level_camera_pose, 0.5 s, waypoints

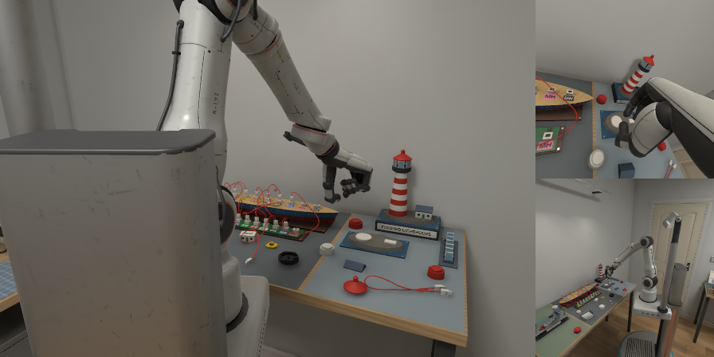R 210 381 1027, 4 99 14, 83 -11 54, 3, tips 24 49 154, 25 85 156, 9 62 106, -14 57 94, -31 56 84. Base. Camera 534, -1 29 96, 100 2 0
R552595507504599514583489554003t500500500i500500500m500500500r500500500l500500500 B500500500

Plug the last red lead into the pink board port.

R564600491503597524600499493003l501500499
